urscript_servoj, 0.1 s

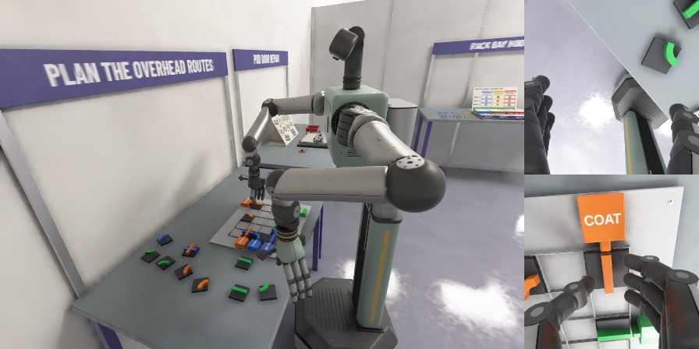R joints 87 26 -117 100 -66 -8 -92, 470 -140 877, -1 -5 -100, -25 -97 5, 30, tips 0 -27 145, 23 21 147, 0 21 147, -23 21 147. L joints 97 99 -113 131 -81 -13 -120, 277 462 962, -3 4 -100, 48 -88 -5, 126, tips 0 76 145, 23 -74 147, 0 -74 147, -23 -74 147. Torso joints 834. Base. Camera 253 1017 1550, 14 -90 -41, -99 -13 -6
servoj([1.5231, 0.4534, -2.0402, 1.7527, -1.1446, -0.1384, -1.6001]) # right
rq_move(195) # right
set_thumb([0.000, -0.027, 0.145]) # right
set_index([0.023, 0.021, 0.147]) # right
set_middle([0.000, 0.021, 0.147]) # right
set_ring([-0.023, 0.021, 0.147]) # right
servoj([1.6951, 1.7322, -1.9711, 2.2788, -1.4195, -0.2195, -2.1019]) # left
rq_move(0) # left
set_thumb([0.000, 0.076, 0.145]) # left
set_index([0.023, -0.074, 0.147]) # left
set_middle([0.000, -0.074, 0.147]) # left
set_ring([-0.023, -0.074, 0.147]) # left
set_torso([0.834])
set_base([0.000, 0.000, 0.0000])

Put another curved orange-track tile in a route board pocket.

servoj([1.5529, 0.5528, -2.0482, 1.8155, -1.1514, -0.1399, -1.6292]) # right
rq_move(202) # right
set_thumb([0.000, -0.024, 0.145]) # right
set_index([0.023, 0.022, 0.147]) # right
servoj([1.6954, 1.7315, -1.9706, 2.2812, -1.4209, -0.2199, -2.0985]) # left
set_base([0.000, 0.000, -0.0003])
